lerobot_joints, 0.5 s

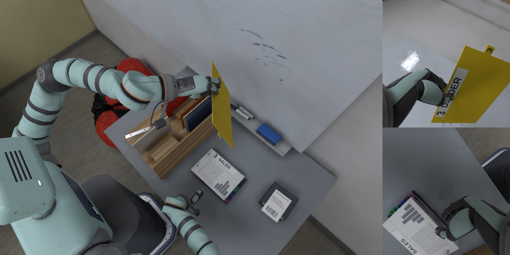R joints 59 63 -90 130 42 -82 -60, 425 -207 824, 94 5 -35, -34 -2 -94, 22, tips 13 22 104, 18 56 105, 3 57 105. L joints 136 31 -84 71 86 -60 65, 567 -136 1371, 60 -13 -79, -63 53 -57, 0, tips 12 -35 104, 17 -44 105, 4 -46 105. Torso joints 252. Base. Camera 308 -381 1872, 26 37 -89, 73 -68 -8
{"right_j1.pos": 58.5, "right_j2.pos": 62.9, "right_j3.pos": -89.6, "right_j4.pos": 129.6, "right_j5.pos": 42.0, "right_j6.pos": -82.3, "right_j7.pos": -60.2, "right_grip.pos": 28, "right_thumb_x.pos": 12.8, "right_thumb_y.pos": 21.6, "right_thumb_z.pos": 104.0, "right_index_x.pos": 17.9, "right_index_y.pos": 56.3, "right_index_z.pos": 105.4, "right_middle_x.pos": 3.5, "right_middle_y.pos": 56.9, "right_middle_z.pos": 104.7, "left_j1.pos": 136.3, "left_j2.pos": 30.9, "left_j3.pos": -83.6, "left_j4.pos": 70.9, "left_j5.pos": 86.4, "left_j6.pos": -60.3, "left_j7.pos": 65.1, "left_grip.pos": 0, "left_thumb_x.pos": 12.2, "left_thumb_y.pos": -35.3, "left_thumb_z.pos": 104.1, "left_index_x.pos": 17.3, "left_index_y.pos": -44.0, "left_index_z.pos": 105.0, "left_middle_x.pos": 3.9, "left_middle_y.pos": -46.0, "left_middle_z.pos": 105.1, "t1.pos": 251.7, "forward.pos": 0.0, "left.pos": 0.0, "turn_left.pos": 0.0}

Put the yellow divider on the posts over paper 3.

{"right_j1.pos": 58.7, "right_j2.pos": 62.7, "right_j3.pos": -89.5, "right_j4.pos": 129.6, "right_j5.pos": 42.3, "right_j6.pos": -82.6, "right_j7.pos": -60.1, "right_grip.pos": 28, "right_thumb_x.pos": 12.8, "right_thumb_y.pos": 21.7, "right_thumb_z.pos": 104.0, "right_index_x.pos": 17.8, "right_index_y.pos": 56.4, "right_index_z.pos": 105.3, "right_middle_x.pos": 3.5, "right_middle_y.pos": 56.9, "right_middle_z.pos": 104.7, "left_j1.pos": 136.4, "left_j2.pos": 31.3, "left_j3.pos": -83.5, "left_j4.pos": 71.1, "left_j5.pos": 86.6, "left_j6.pos": -60.4, "left_j7.pos": 64.9, "left_grip.pos": 0, "left_thumb_x.pos": 13.8, "left_thumb_y.pos": -51.2, "left_thumb_z.pos": 97.1, "left_index_x.pos": 17.1, "left_index_y.pos": -36.4, "left_index_z.pos": 101.6, "left_middle_x.pos": 3.9, "left_middle_y.pos": -41.0, "left_middle_z.pos": 102.1, "t1.pos": 251.7, "forward.pos": 0.0, "left.pos": 0.0, "turn_left.pos": 0.0}
